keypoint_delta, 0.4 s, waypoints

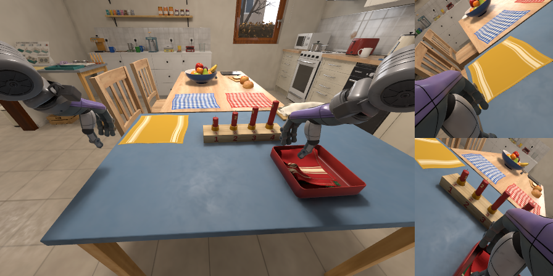R 231 239 301, 0 100 0, -26 0 97, 41, tips 15 19 125, 21 75 126, 4 74 126, -13 75 121. L -295 233 339, 0 100 0, 3 0 -100, 40, tips 15 -19 125, 21 -75 125, 4 -74 126, -13 -75 122. Base. Camera 336, 0 57 82, 100 0 0

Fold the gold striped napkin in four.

R348476521491500503510500497t500500500i500500500m500500500r500499500 L500500500500500496500500505t500500500i500500501m500501500r500500500 B500500500
